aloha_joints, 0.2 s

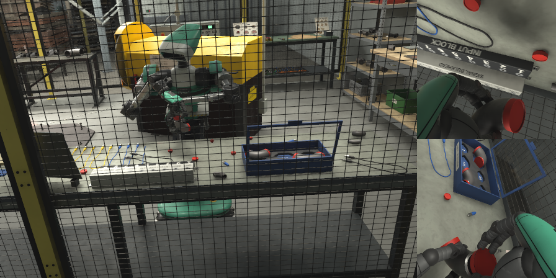R joints 71 19 -36 97 64 -92 -8, 527 -6 226, 8 2 -100, 46 89 6, 33, tips 15 21 124, 25 67 125, 6 71 124, -10 43 56, -22 42 51. L joints 91 17 -96 115 14 -100 -31, 519 3 172, 85 52 7, -42 59 70, 33, tips 17 -26 123, 26 -75 126, 6 -74 126, -10 -43 56, -22 -42 51. Torso joints 241. Base. Camera 2193 182 809, -92 -2 -40, 0 100 -6
[1.590, 0.305, -1.678, 2.005, 0.242, -1.738, -0.537, 0.35, 0.017, -0.026, 0.123, 0.026, -0.075, 0.126, 0.006, -0.074, 0.126, -0.010, -0.043, 0.056, -0.022, -0.042, 0.051, 1.232, 0.328, -0.635, 1.695, 1.122, -1.614, -0.141, 0.34, 0.015, 0.021, 0.124, 0.025, 0.067, 0.125, 0.006, 0.071, 0.124, -0.010, 0.043, 0.056, -0.022, 0.042, 0.051, 0.241, 0.000, 0.000, 0.000]

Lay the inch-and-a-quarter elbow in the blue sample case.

[1.590, 0.304, -1.677, 2.005, 0.243, -1.738, -0.538, 0.19, 0.019, -0.062, 0.108, 0.022, -0.053, 0.120, 0.006, -0.053, 0.119, -0.010, -0.043, 0.056, -0.022, -0.042, 0.051, 1.214, 0.339, -0.647, 1.730, 1.097, -1.596, -0.141, 0.18, 0.018, 0.054, 0.113, 0.022, 0.051, 0.120, 0.006, 0.055, 0.119, -0.010, 0.043, 0.056, -0.022, 0.042, 0.052, 0.241, 0.000, 0.000, 0.000]
